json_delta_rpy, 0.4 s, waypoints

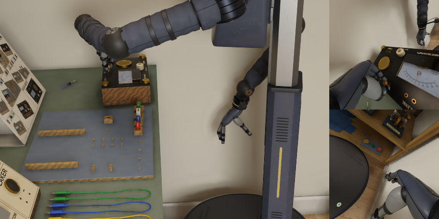R 70 -264 533, -33 -3 -94, 94 7 -33, 96, tips 15 -12 123, 21 106 124, 4 106 125, -13 107 122, -28 104 102. L 528 -39 918, 4 -4 -100, 26 96 -3, 3, tips 16 -34 123, 16 -59 125, 6 -46 63, -10 -42 56, -22 -41 51. Base. Camera -102 1770 1658, 20 -88 -44, -98 -21 -4

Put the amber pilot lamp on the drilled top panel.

{"right": {"position": {"x": 0.0, "y": -0.4, "z": -0.2}, "thumb": {"thumb_x": -0.1, "thumb_y": 0.1, "thumb_z": 0.0}, "index": {"index_x": 0.0, "index_y": -0.1, "index_z": 0.0}, "ring": {"ring_x": 0.0, "ring_y": -0.1, "ring_z": 0.0}}, "left": {"position": {"x": 0.1, "y": 0.1, "z": -4.4}, "rotation": {"roll": 0.1, "pitch": 0.0, "yaw": 0.0}, "grip": 0.00, "thumb": {"thumb_x": 1.2, "thumb_y": -17.5, "thumb_z": -6.7}, "index": {"index_x": 3.1, "index_y": 18.3, "index_z": -7.2}, "middle": {"middle_x": 0.0, "middle_y": 0.0, "middle_z": -0.1}, "ring": {"ring_x": -0.5, "ring_y": 0.5, "ring_z": 0.5}, "little": {"little_x": 0.4, "little_y": 0.0, "little_z": 0.0}}}
